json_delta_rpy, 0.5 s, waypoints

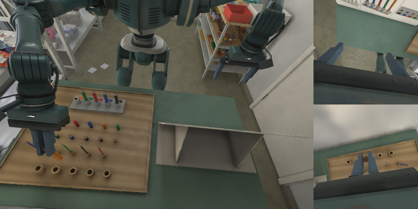R 730 -162 1023, 56 0 -83, 1 -100 1, 12. L 393 397 1043, 0 0 -100, 0 -100 0, 110. Base. Camera 842 98 1420, -60 3 -80, -7 99 9

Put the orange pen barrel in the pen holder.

{"right": {"position": {"x": -129.2, "y": -43.2, "z": 3.4}, "rotation": {"roll": 0.1, "pitch": 0.2, "yaw": 0.0}, "grip": 0.00}, "left": {"position": {"x": 0.0, "y": -0.3, "z": 0.2}}, "base": {"forward": 0.0, "left": -0.1, "turn_left": 0.0}}
